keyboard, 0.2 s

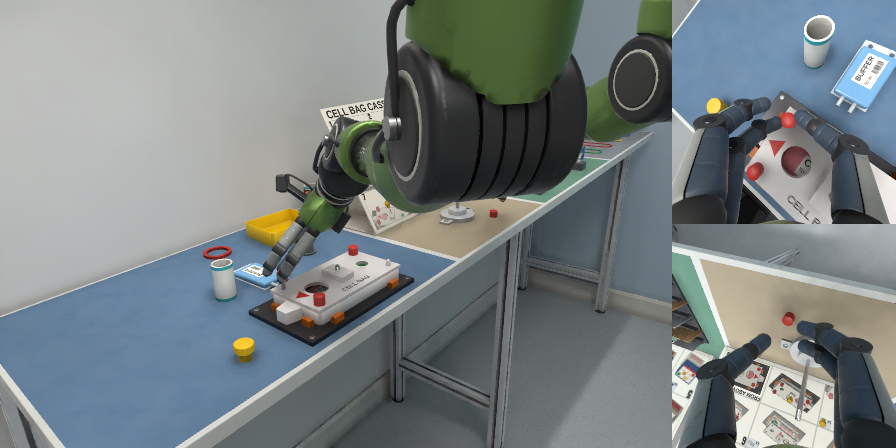R 357 323 1072, -3 93 38, -47 32 -82, 28, tips 0 -23 145, 12 22 147, -12 23 146. L -102 325 698, -61 79 -8, 17 23 96, 18, tips 0 20 145, 12 -23 146, -12 -8 147. Base. Camera 1248, -2 34 94, 100 5 0

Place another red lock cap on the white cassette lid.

R> a1 f1 w1 k1 L> f1 w1 k1 x15
